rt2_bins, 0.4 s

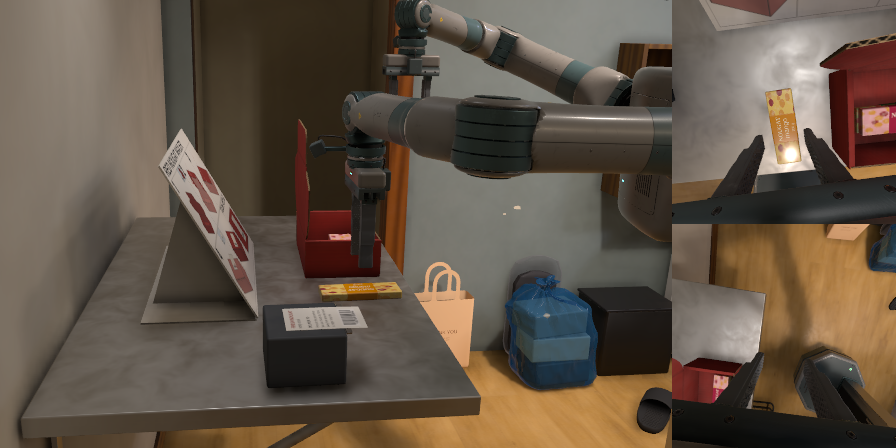R 554 -363 259, 0 0 -100, -98 -21 0, 62. L 642 115 80, 0 0 -100, 24 -97 0, 62. Base. Camera 610 1288 468, 7 -96 -27, -100 -7 2

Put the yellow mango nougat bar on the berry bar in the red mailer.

0 128 128 128 128 128 128 131 128 128 99 128 128 130 131 128 128 128
